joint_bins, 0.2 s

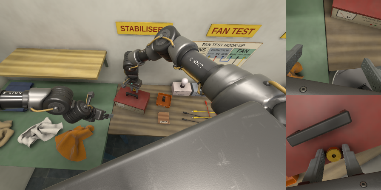R joints 85 4 -134 62 -47 15 -154, 598 -148 110, 0 0 -100, 77 64 0, 33. L joints 86 23 -119 119 -46 -36 -46, 458 92 189, 32 -28 -91, -65 -76 0, 110. Torso joints 907. Base. Head -22 56. Camera 116 -25 790, 51 -20 -83, -37 -93 0

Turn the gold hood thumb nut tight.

128 128 128 128 128 128 127 76 128 128 128 128 128 128 128 254 128 128 128 128 128 128
